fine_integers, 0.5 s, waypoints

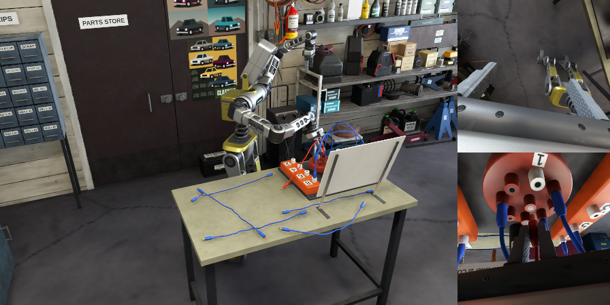R 538 -75 146, 50 -19 -85, 34 94 0, 15. L 325 360 520, 0 0 -100, 0 -100 0, 110. Base. Camera 904 -2089 1151, -39 80 -45, 91 42 -4
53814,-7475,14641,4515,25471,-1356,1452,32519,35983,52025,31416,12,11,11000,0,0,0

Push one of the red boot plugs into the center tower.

53803,-7491,14044,4533,25475,-1329,0,32539,35946,52020,31413,13,12,11000,2,0,0
